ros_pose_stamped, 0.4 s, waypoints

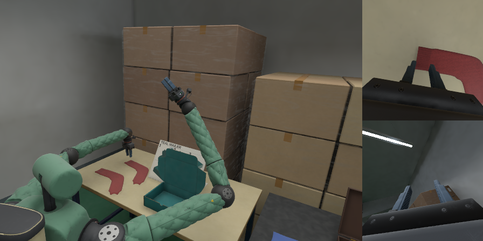R 660 -284 777, -9 68 73, 81 48 -34, 58. L 1086 142 72, 7 -4 -100, -47 -88 0, 34. Base. Camera -571 -637 926, 94 19 -28, 21 -98 5
right_pose: {position: {x: 0.6601, y: -0.2836, z: 0.7771}, orientation: {x: -0.304, y: -0.205, z: -0.408, w: 0.836}}
right_gripper: {position: 0.0580}
left_pose: {position: {x: 1.0860, y: 0.1422, z: 0.0716}, orientation: {x: 0.970, y: -0.240, z: 0.039, w: 0.010}}
left_gripper: {position: 0.0336}
base: {forward: 0.0000, left: 0.0000, turn_left: 0.000}

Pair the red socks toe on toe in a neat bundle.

right_pose: {position: {x: 0.7085, y: -0.2009, z: 0.6667}, orientation: {x: -0.451, y: -0.269, z: -0.468, w: 0.711}}
right_gripper: {position: 0.0540}
left_pose: {position: {x: 1.0863, y: 0.1418, z: 0.0712}, orientation: {x: 0.970, y: -0.240, z: 0.039, w: 0.010}}
